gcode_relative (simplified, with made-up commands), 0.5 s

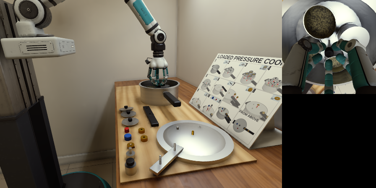R 627 49 108, 0 0 -100, 89 -45 0, 32, tips 0 -24 146, 23 -8 146, 14 20 147, -14 19 147, -23 -8 147. Base. Camera 375 -828 328, 16 94 -30, 98 -18 -4

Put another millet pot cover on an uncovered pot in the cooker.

G91 G1 X-0.6 Y0.5 Z-7.7 A0.0 B0.0 C0.0 S17.0
M100 (thumb) 0.0 7.2 0.0
M100 (index) -7.6 2.3 0.1
M100 (middle) -4.6 -7.4 0.2
M100 (ring) 5.5 -8.1 -0.8
M100 (little) 8.6 2.7 0.1
